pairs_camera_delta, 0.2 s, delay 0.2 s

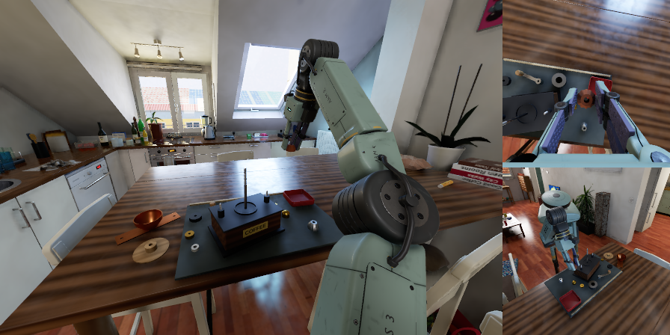R 131 -81 564, -11 74 66, 92 -18 36, 30. Base. Head 13 19. Camera 353, 0 -95 -32

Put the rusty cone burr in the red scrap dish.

position x=+46 y=+30 z=+55 rotation rx=-1.9 ry=+8.6 rz=+2.1 grip=-16 | base forward=+0 left=+0 turn_left=+0.0
